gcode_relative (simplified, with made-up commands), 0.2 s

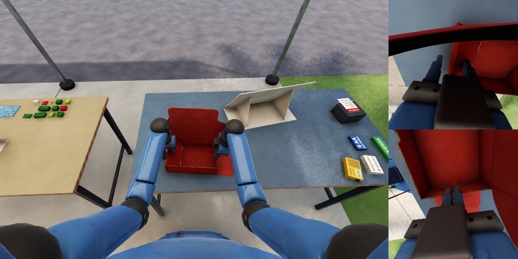R 515 -114 857, 1 21 -98, 100 -5 0, 8. L 532 130 857, 7 -2 -100, -6 -100 2, 52. Base. Head 0 54. Camera 99 0 1634, 59 0 -81, 0 -100 0

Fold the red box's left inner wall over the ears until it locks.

T1 G91 G1 X0.0 Y0.0 Z0.0 A0.0 B0.0 C0.0 S9.1
T2 G91 G1 X0.4 Y1.8 Z-23.8 A0.0 B0.0 C0.0 S51.7
